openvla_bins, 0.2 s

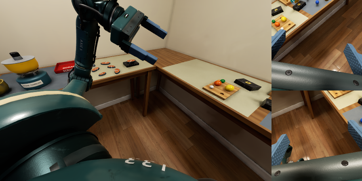R 472 107 -73, -14 -13 98, 98 -17 12, 110. L 63 -130 261, 88 45 13, -36 82 -44, 110. Base. Head 39 39. Camera 384, 0 -78 -63

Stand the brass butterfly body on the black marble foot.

128 117 119 128 128 128 255 128 117 119 128 128 128 255 128 128 128 128 128
